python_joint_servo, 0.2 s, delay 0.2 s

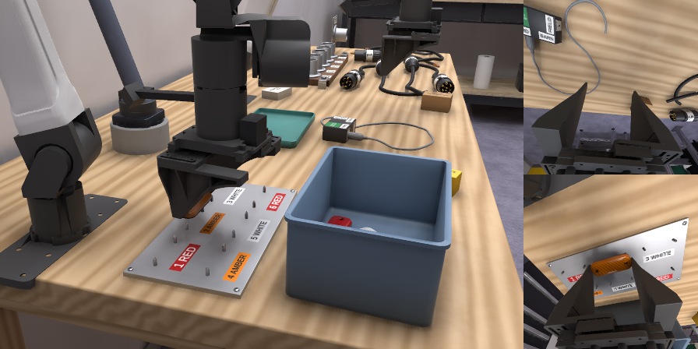R joints 16 -14 136 58 89 23, 206 -238 839, 0 1 -100, 12 99 1, 64. L joints 2 24 78 78 92 -1, 397 297 913, 1 3 -100, 5 100 3, 75. Camera 440 -729 1104, -26 88 -40, 96 29 1
right.servo_j([0.280, -0.241, 2.365, 1.014, 1.560, 0.397])
right.gripper.move(0.064)
left.servo_j([0.027, 0.413, 1.355, 1.363, 1.601, -0.024])
left.gripper.move(0.075)

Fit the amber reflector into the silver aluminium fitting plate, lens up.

right.servo_j([0.288, -0.226, 2.381, 0.992, 1.549, 0.390])
right.gripper.move(0.054)
